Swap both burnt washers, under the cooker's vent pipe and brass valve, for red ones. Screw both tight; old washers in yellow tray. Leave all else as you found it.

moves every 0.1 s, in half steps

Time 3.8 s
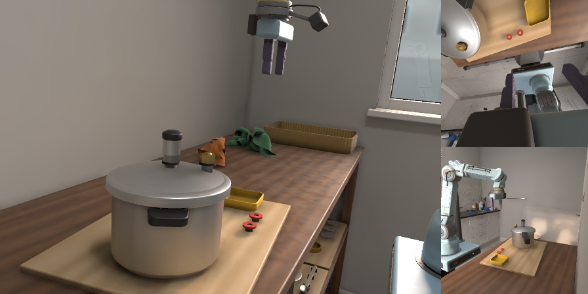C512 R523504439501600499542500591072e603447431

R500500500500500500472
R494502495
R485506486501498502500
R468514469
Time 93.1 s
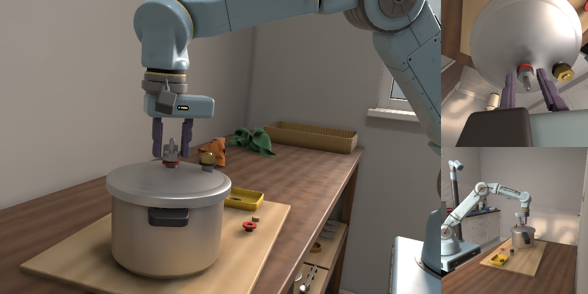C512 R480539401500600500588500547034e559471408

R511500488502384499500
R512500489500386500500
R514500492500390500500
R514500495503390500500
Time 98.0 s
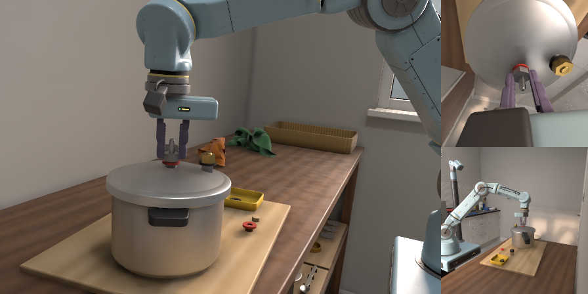C512 R481539402501600500600499507022e560471407

R501500512500614503500
R504500509500614503500
R507500510500614503500
R507500507500602503500
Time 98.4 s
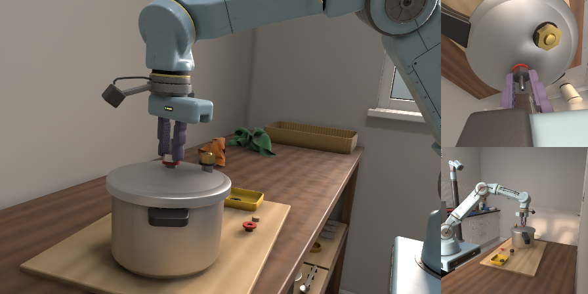C512 R481539405501600500569499428022e561472401

R506500505500582503500e508504470
R504500502500554503500
R503500500
R502500499500504500500
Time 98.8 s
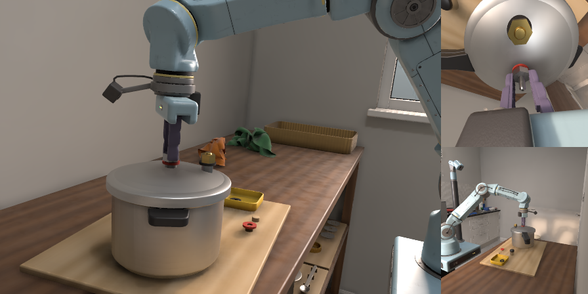C512 R482540405500600500533500406022e562472397

hold
hold
R502500499500500500512
hold
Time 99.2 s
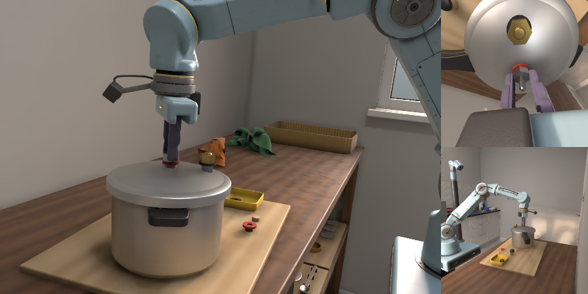C512 R482540405500600500532500405025e562472397

hold
hold
R498500501500488500500
R493498505500466500500
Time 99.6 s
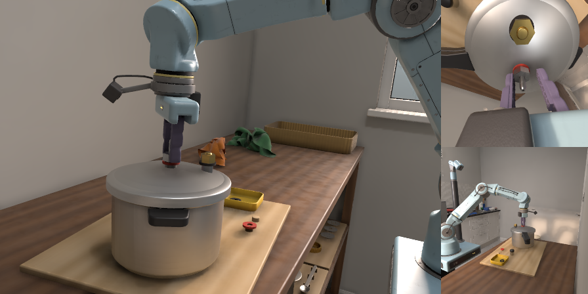C512 R482539406500600500539500408034e562472397

R489498505500438500500
R486500498500408500500
R489500491502392499500
R492500486502386499500
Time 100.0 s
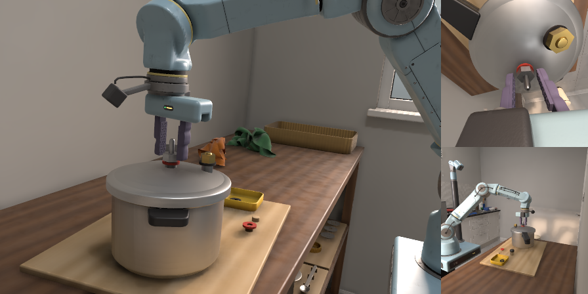C512 R480539405500600500589500455034e560472402

R494500485500386500500
R498500484500386500500
R501500484503386500500
R504500485503386500500
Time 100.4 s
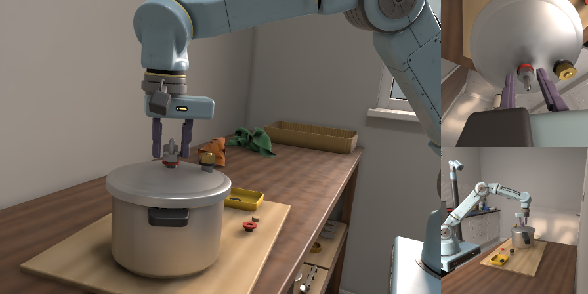C512 R479539401500600500592500540034e559471408

R508500487502386499500
R512500489502386499500
R514500492502388499500
R515500494500390500500
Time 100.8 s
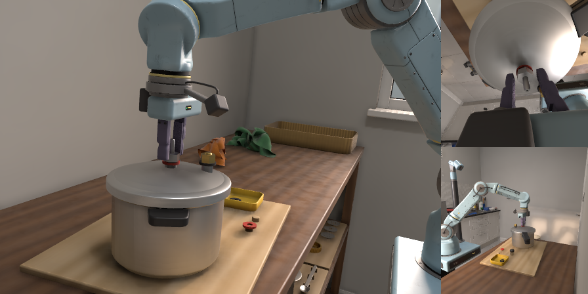C512 R482539399500600500529500596034e560469413

R515500497500390500500
R516500501502392499500
R515500504502390499500
R513500508500392500500
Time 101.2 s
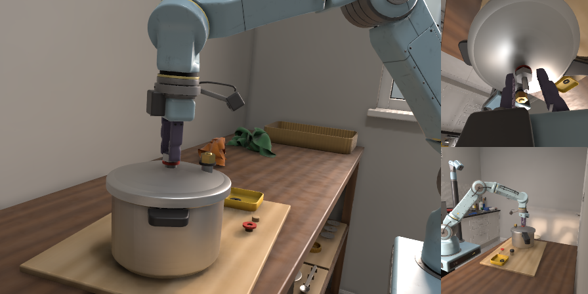C512 R485539399500600500449500586034e561467419

R511500509500392500500
R510500510501394502500
R506500513501394502500
R506500515502396499500
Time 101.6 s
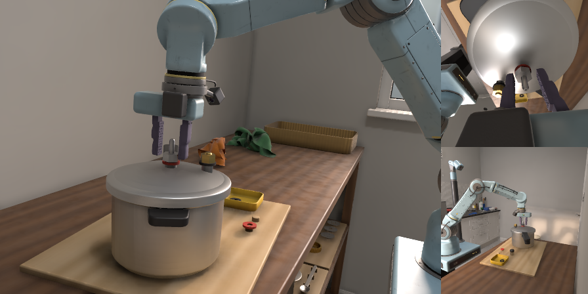C512 R487539402500600500402500522034e562466425

R502502516502398499500
R498500514500398500500
R496500515500394500500
R492500510500406500500
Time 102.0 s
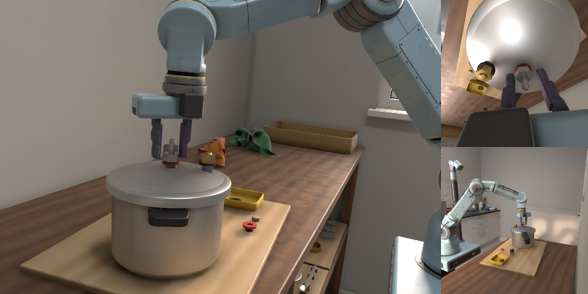C512 R487539405500600500415500447034e561467432

R490500502500426500500
R490500500500452500500
R494502499500480500500
R497500500
